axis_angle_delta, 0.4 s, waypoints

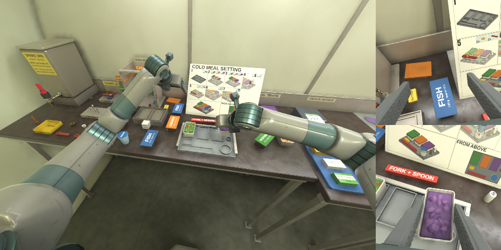R 668 -76 90, 67 13 -74, 19 -98 -1, 55. L 823 197 174, 70 -7 -71, -10 -100 0, 102. Base. Camera 140 14 542, 73 12 -67, 17 -99 0

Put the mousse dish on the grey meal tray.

right position: 1.0 2.1 -0.9; rotation: -0.05 -0.01 -1.00 10.1; gripper: 5.1
left position: 0.0 0.1 0.0
base: 0.0 0.0 0.0
